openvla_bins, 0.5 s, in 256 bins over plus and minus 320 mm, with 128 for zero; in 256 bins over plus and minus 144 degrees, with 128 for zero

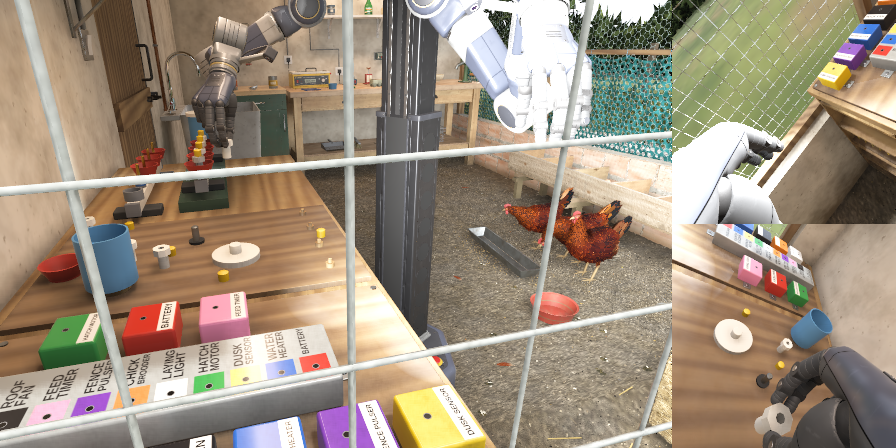R -238 -181 938, 2 93 37, -19 36 -91, 23, tips 15 27 124, 23 65 125, 7 65 125, -10 41 57, -22 42 52. L 278 -137 617, 2 93 38, 11 -38 92, 96, tips 15 12 123, 21 -106 124, 4 -106 125, -13 -107 122, -28 -104 102. Base. Camera 1221, -2 -93 -38

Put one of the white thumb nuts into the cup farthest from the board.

90 105 170 128 126 127 21 128 128 128 128 128 128 128 128 128 128 129 128 128 128 128 128 128 128 128 128 128 255 128 128 128 128 128 128 128 128 128 128 128 128 128 128 128 128 128 128
